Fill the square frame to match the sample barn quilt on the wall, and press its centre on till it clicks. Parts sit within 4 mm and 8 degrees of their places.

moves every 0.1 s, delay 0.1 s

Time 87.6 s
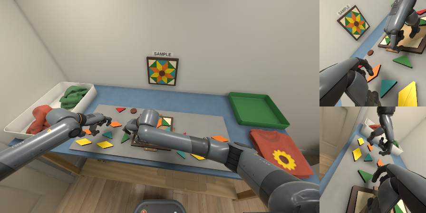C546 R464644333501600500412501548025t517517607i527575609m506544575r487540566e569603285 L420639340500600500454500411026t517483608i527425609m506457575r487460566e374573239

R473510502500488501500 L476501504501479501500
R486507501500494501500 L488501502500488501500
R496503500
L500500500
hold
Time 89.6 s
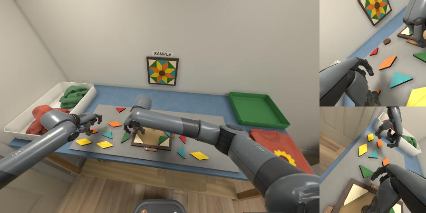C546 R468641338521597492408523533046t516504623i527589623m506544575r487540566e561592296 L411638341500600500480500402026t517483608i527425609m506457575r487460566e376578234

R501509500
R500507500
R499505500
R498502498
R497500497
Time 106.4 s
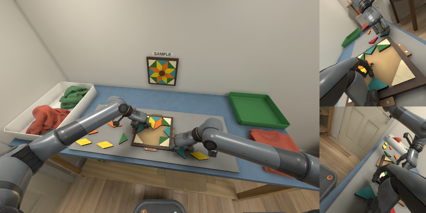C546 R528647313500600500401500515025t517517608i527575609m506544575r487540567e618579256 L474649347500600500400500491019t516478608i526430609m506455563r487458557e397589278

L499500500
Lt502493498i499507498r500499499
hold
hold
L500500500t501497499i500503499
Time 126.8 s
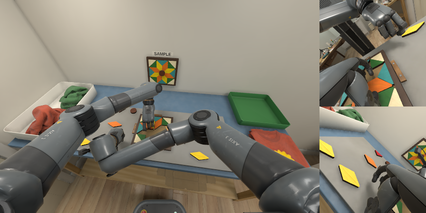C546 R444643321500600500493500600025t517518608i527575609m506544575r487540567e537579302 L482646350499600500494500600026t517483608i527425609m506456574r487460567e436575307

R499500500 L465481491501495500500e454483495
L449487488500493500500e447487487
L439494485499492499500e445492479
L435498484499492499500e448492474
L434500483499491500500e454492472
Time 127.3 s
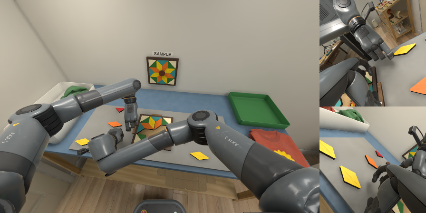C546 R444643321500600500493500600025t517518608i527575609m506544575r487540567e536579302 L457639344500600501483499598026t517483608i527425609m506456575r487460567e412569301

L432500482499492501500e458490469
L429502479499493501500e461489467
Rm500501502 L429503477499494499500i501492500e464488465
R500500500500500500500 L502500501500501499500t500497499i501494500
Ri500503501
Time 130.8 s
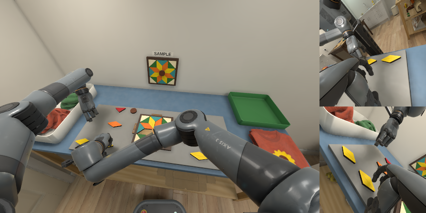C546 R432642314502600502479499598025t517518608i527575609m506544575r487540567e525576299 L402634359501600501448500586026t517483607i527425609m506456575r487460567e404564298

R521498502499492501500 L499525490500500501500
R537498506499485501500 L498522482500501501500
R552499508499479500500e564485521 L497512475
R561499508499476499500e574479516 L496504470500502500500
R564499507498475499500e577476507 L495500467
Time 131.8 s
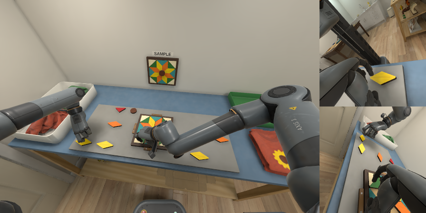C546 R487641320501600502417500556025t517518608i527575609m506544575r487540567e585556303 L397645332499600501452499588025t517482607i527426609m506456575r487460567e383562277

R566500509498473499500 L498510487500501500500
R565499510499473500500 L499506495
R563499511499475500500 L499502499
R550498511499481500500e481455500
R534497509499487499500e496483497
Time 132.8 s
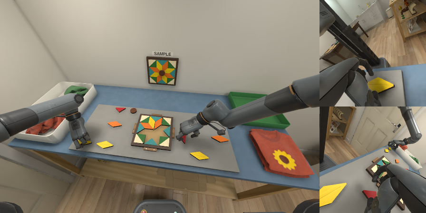C546 R538640326500600501401501487025t517518608i527575609m506544575r487540567e598525291 L397648327500600501454499589025t517482607i527426609m506456575r487460567e380561273

R564500509499473500500e519519489
R566501510499473499500e517523490
R563506509499475499500e513526493
R557510509499477499500e508530498
R542511507499483499500e504525500
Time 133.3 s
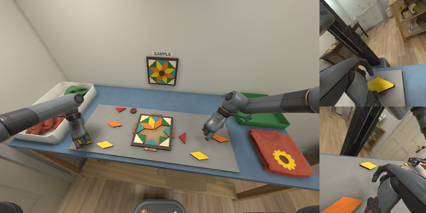C546 R572641330500600501418501442025t517518608i527575609m506544575r487540567e608535285 L396649327500600501453499589025t517482607i527426609m506456575r487460567e380561273

R526510504499489499500e501518501
R512506502
R503502501
R499500501501500500500
hold
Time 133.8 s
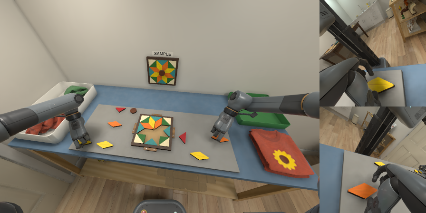C546 R583645332501600500427501431025t517518608i527575609m506544575r487540567e609543285 L397648327500600501454499589025t517482607i527426609m506456575r487460567e380561273

R500500500
R502499498 L500501499
R504499497500501501500 L500504499
R505504496 L499506499
R506508496500501501500 L500507499
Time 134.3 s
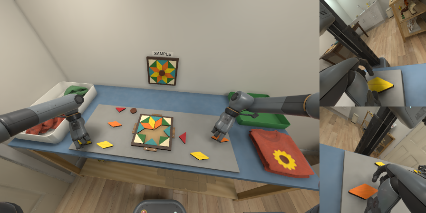C546 R584645331500600501427501432025t517518608i527575609m506544575r487540567e610543284 L396650327500600501453499589025t517482607i527426609m506456575r487460567e380561273

R504506498500501500500 L500506500
L500504500
hold
hold
hold
Lt500495500i500505500
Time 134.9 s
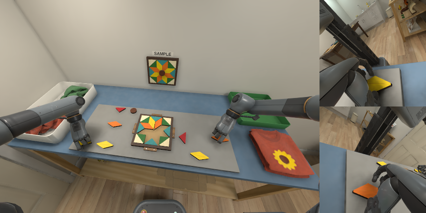C546 R585647330500600501426501433025t517518608i527575609m506544575r487540567e610544284 L396652326500600501454499589025t517482607i527426609m506456575r487460567e381563273

Lt500490500i499510500
Lt500498500i500502500r500500499
L500500500t500502500i500501500r500501500
Lt501500499i500502499r500500499
Lt501498499i500504499m500500497r500500498
L500498500r500500497
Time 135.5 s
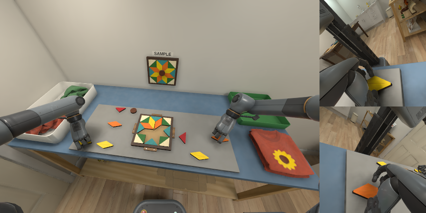C546 R585647330500600501426501433025t517518608i527575609m506544575r487540567e610544284 L396652326500600501454499589020t517480607i526430609m506456575r487460566e381563273

L500494500t500496500i500504499m500500497r500500497
L504488501t500496499i500505498m500500497r500500497
L512483502499499500500t500495499i500506498m500500497r500500497
L525483505499497500500t500494498i499507498m500500497r500500497
L540488509500496500500
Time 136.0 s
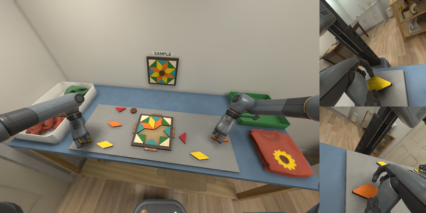C546 R585647330500600501426501433025t517518608i527575609m506544575r487540567e611544284 L399647327500600500453500588020t518479608i526430609m506456570r487460562e380561273

L551494511500496500500t500493498m500500497r500499497
L556498511500495500500e511506517
L558499512500494500500
L559500512500494499500m500500497r500499498
L559500512500495499500
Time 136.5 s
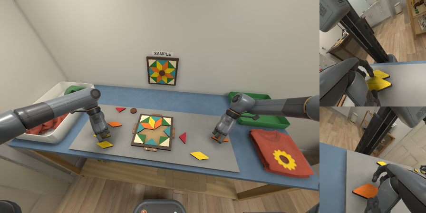C546 R585647330500600501426501433025t517518608i527575609m506544575r487540567e610544284 L426644332499600500445500583019t517479608i526430610m506456566r487459558e385563280

L558499512500495500500
L558499512501495500500e523509522
L558500512501494499500e526508523
L558500512500494499500e529509522
L558500512500495499500e532509521
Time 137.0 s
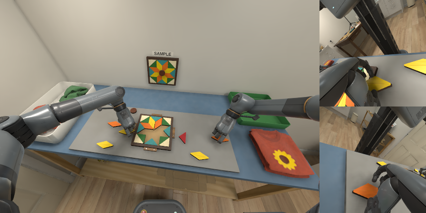C546 R585647330500600501426501433025t517518608i527575609m506544575r487540567e610544284 L459643338500600500437500577019t517479608i526430610m506456564r487458557e398570292

L558500512501495500500e534507520
L558500512501494500500
L557501512501494500500
L554502511501495499500
L544503509501496499500
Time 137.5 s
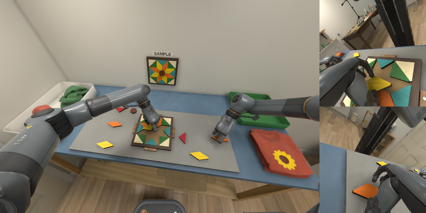C546 R585647330500600501426501433025t517518608i527575609m506544575r487540567e610544284 L492644345499600500429500570019t517479608i526430610m506456564r487458557e419574303

L530503506
L516502503500498500500
hold
L500500500
L499500500501500499500
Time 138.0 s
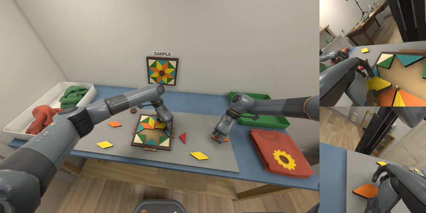C546 R585647330500600501426501433025t517518608i527575609m506544575r487540567e610544284 L507645347499600499425500567019t517479608i526430610m506456564r487458557e431576306

hold
hold
R498502499 L499504499
R497504498 L498507499500499500500
R498505499499499500500 L499507499
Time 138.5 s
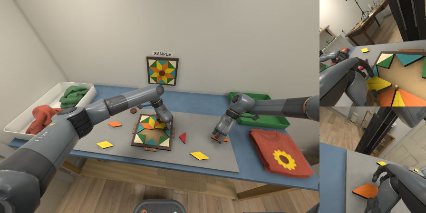C546 R585647330500600501426501433025t517518608i527575609m506544575r487540567e610545284 L506646347500600500425500567019t517479608i526430610m506456564r487458557e431577305

R499507500 L499505500
R500506500500500500500 L500505500e501498501
R500503500 L500504500
R500501500 L500502500t502494498i499508497m500499500r500499500
L500501500500501500500
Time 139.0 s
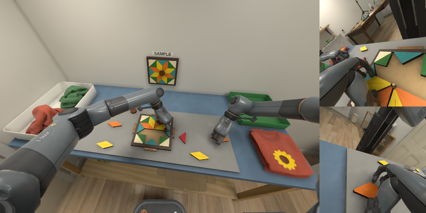C546 R584650329500600500426500432025t517518608i527575609m506544575r487540567e609546285 L506649347500600500425500566019t517479608i526430610m506456564r487458557e431577305

L500500501
hold
hold
hold
Rt500506500i499495500 Lt500497499i499504499
Rt500510500i499489500 Lt499500500i500501500
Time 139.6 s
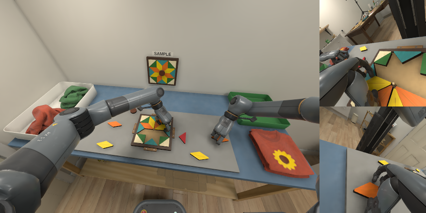C546 R584650330500600500426500432025t517518608i527575609m506544575r487540567e609546285 L506649347500600500425500567020t518479608i526430610m506455564r486457557e432577305

Rt500502500i500498500 Lt500501500i500499500
Rt501503499i500498499m500499497r500500498 Lt500502500i500498500
Rt501505498i500496498r500500497 Lt500503500i500497500
Rt501506498m500500497 Lt500503500i500495500m500501505r500501504
Ri499494498m500500497r500500497 Lm500502507r500502506
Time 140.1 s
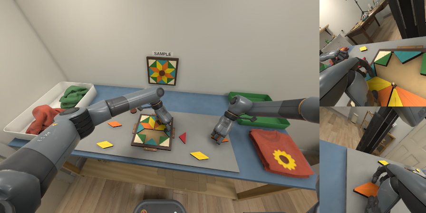C546 R584650330500600500426500432018t517522608i526571609m506544573r487540565e609546285 L506649347500600500425500567022t517481608i526429610m506455564r486457557e432577305

Rt500506498m500500497r500500497 Li500498499m500502507r500503507
Rm500500497 Lm500500506r500501505
Rm500500497r500500497 Lm500499504r500500504
R500498500 L500498500m500499503r500500503
R500494500m500500497r500500497 L500493500
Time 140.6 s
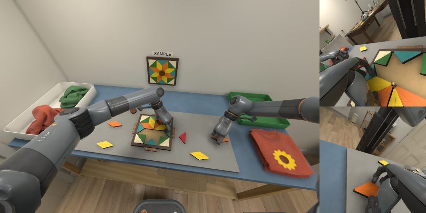C546 R584650330500600500426500432018t517522608i526571609m506544568r487540561e609546285 L506649347500600500425500567025t517483608i527425609m506457573r487460565e432577305

R496488500 L496489498m500500501
R488482501500501500500m500500497r500501498 L488488495500501500500
R475482502500503500500 L476490492500504500500
R460487504500505500500 L461493488500506500500
R450494505500505500500m500501499r500501499 L451497484500506500500
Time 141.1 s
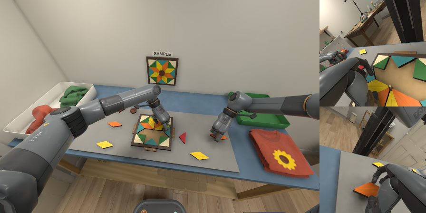C546 R578643330500600500425500434018t517522608i526571609m506544564r487541558e610542284 L501644346500600501427500569025t517483608i527425609m506456575r487460567e425575305

R445497506500506500500e486498515 L446499482499507500500e459493483
R443499506500506500500e483499518 L445500481499508500500e462489483
R443500505500506500500e481502518 L445501481499508500500
R443500505500506501500e481505517 L445501481499508501500
R444499506501506501500e479505517 L445500481499508501500
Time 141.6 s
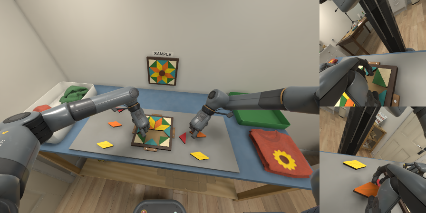C546 R549642334501600500418500442019t517522608i526571609m506545563r487542557e602542292 L472643336501600501437500578025t517483608i527425609m506456575r487460567e403571295

R443500506501506500500e475503518 L445500481500507500500
R443500506501506500500 L444501481500507500500
R444501506500506501500 L446503482499508500500
R447503506501506501500 L449508482499508500500
R458505504501505501500 L459512486499506501500
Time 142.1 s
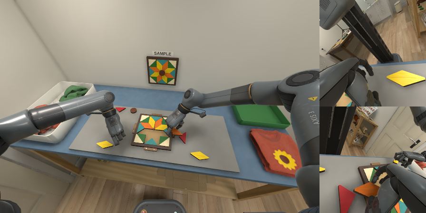C546 R517641338500600500412500452019t517522608i526571609m506545563r487542557e588545303 L441643327501600501449500586025t517483608i527425609m506456575r487460567e387565281

R472504503 L472511491499504501500
R485503502500502500500 L485508495
R495501501
L499501499
hold
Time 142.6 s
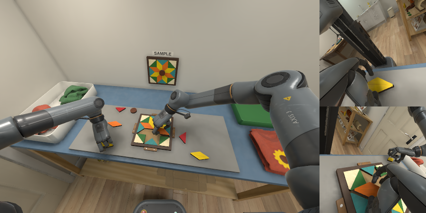C546 R503643339500600500410500457019t517522608i526571609m506545563r487542557e579548307 L428648322500600500455500589025t517483608i527425609m506456575r487460567e383564275

hold
R499503499501498500500 L500501500
R499506498 L501503499
R499506499500499500500 L501506499
R500505500 L501507500
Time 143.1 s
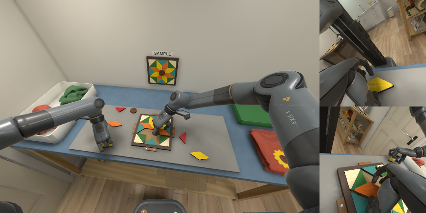C546 R502644339500600501410500456019t517522608i526571609m506545563r487542557e579548307 L427649322500600500455500589025t517483608i527425609m506456575r487460567e383564276

R500504500 L500506500
R500504500 L500504500
hold
hold
hold
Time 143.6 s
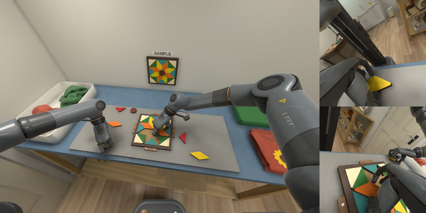C546 R502647339500600500410500456019t517522608i526571609m506545563r487542557e578550307 L428651322500600500455500589025t517483608i527425609m506456575r487460567e383565276

Rt501503499i500497499 Lt500494499i500505500
Rt500501500i500499500 Li499510500
Rt500499500i500501500 Li500505500
Rt500498500i500502500 Lt500501500i500500499
Rt500497500i500503500 Lt500499500i500502499r500500499
Rt500496500i500503500m500499504r500499504 Lt501498499m500500497r500500497
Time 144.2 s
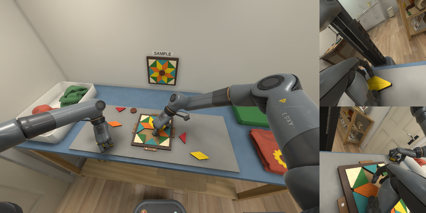C546 R502647339500600500410500456021t517521608i526572609m506545563r487542557e578550307 L427651322500600500455500589020t517479608i526430609m506456575r487460567e383565276

Rm500500506r500499505 Li500503499
Rm500501507r500499505 Lt501496499i500504499m500500497r500500497
R500498500m500500506r500499506 L500498500t500496499i500505499m500500497r500500497e500495501
R500494500m500500505 L500494500t500495499i500506499m500500497
R504490497500499500500m500499504r500500504 L504488501500499500500m500500497r500500497
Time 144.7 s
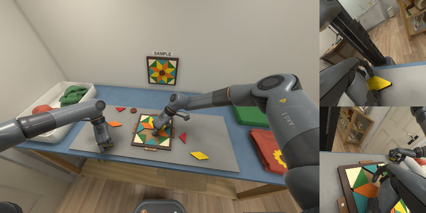C546 R502647339500600500410500456025t517518608i527575609m506545571r487540563e578550307 L427651322500600500455500589019t518479608i526430609m506456571r487460563e383565276

R510489493 L511483503500498500500t500494498i499507497m500500497
R521490487500497500500 L524483508500495500500t501493498m500500497r500499497
R534494478500495500500 L538488514500492500500
R543497472499494501500 L548493518500491500500m500500497r500499498
R547499469499493501500 L553497520500490500500
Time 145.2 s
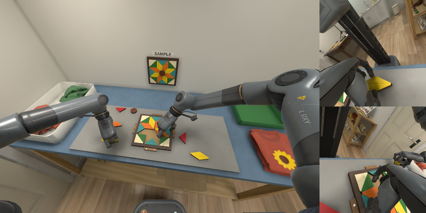C546 R512642333500600501413501451025t517518608i527575609m506544575r487540566e587545303 L438644325500600500448500586019t517479608i526430609m506456566r487459559e386564280

R549500468499493500500 L555499520500489500500e524512524
R549500467499493499500 L554500520501489500500i499508497m500499499r500499499e526509524
R547503468499493500500 L552501520501489500500e527509522
R545509470499493500500 L550503519501490499500e529512520
R537512475499495499500 L542504516501492499500e525509516
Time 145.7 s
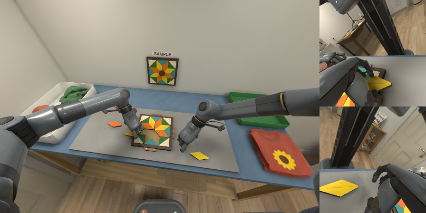C546 R537642315499600501420500441025t517518608i527575609m506544575r487540566e605539289 L467644336499600500432500574020t517479608i526430609m506455564r487458557e400571293

R525511483499497500500 L528504511501494500500
R513508490499498500500 L514503506500496500500
R504503496 L504502502
R500501499500499499500 L500500500501500499500
hold
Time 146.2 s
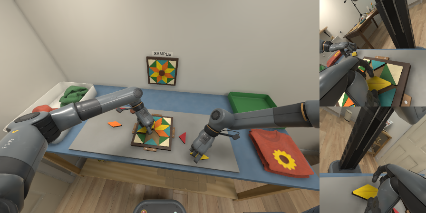C546 R549647307499600500423499436025t517518608i527575609m506544575r487540566e611540282 L481645341499600499425500567020t517479608i526430609m506455564r487458557e408574298

L500500500
L500502500
L500505500500501500500
L499507499
L499506499500501500500
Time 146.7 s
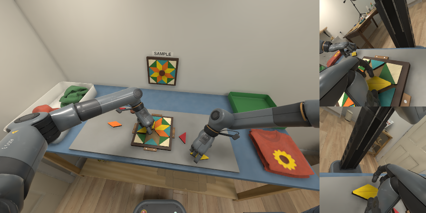C546 R549647307500600500424500436025t517518608i527575609m506544575r487540566e611540282 L481646341500600500426500567020t517479608i526430609m506455564r487458557e409575298

L500504500
L500504500
L500503500
L500502501
hold
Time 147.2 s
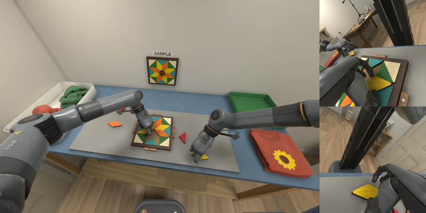C546 R549647307500600500424500436025t517518608i527575609m506544575r487540566e611540282 L481649341500600500427500568020t517479608i526430609m506455564r487458557e409575297

hold
hold
Lt500497499i500504499
Lt500499500i500501500
Lt500501500i500499500
Lt500502500i500498500
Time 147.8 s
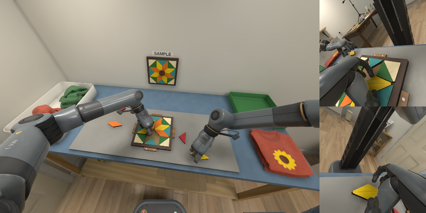C546 R549647307500600500424500436025t517518608i527575609m506544575r487540566e611540282 L481649341500600500427500568020t517479608i526430610m506455564r487458557e410576298

Lt500503500i500497500
Lt500503500i500495500m500501505r500501504
Lm500500506r500501505
Lm500500506r500501505
Lm500500506r500501506
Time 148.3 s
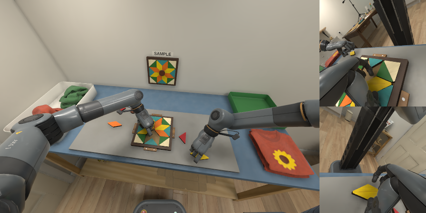C546 R549647307500600500424500436025t517518608i527575609m506544575r487540566e611540282 L481649341500600500427500568026t517482608i527425610m506456568r487459561e410576298

Lm500501505r500501505
L500497500
L500493500m500500502
L495490501500501500500
L487489503500503500500
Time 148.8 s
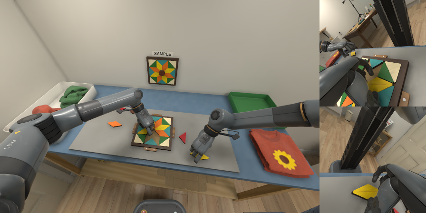C546 R549647307500600500424500436025t517518608i527575609m506544575r487540566e611540282 L481647341500600500427500568026t517483608i527425610m506456574r487460566e409575298

L472490507500507500500
L455493512500511500500
L444497516500514500500e495490501
L438499518499516500500e499489503
L438502517499516500500
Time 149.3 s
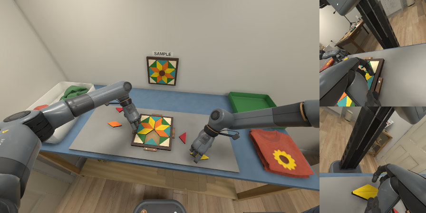C546 R549647307500600500424500436025t517518608i527575609m506544575r487540566e611540282 L459643348500600501441500581026t517483608i527425610m506456575r487460566e406571297

L440508516500515501500
L451511513500513501500
L467511509500509501500
L482508505500505501500
hold
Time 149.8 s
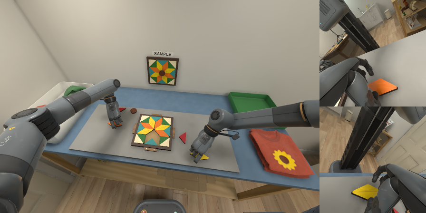C546 R549647307500600500424500436025t517518608i527575609m506544575r487540566e611540282 L433648355501600500461500592026t517483608i527425610m506456575r487460566e409571299

hold
L500500500
hold
L500501500
L500503500
L500505500
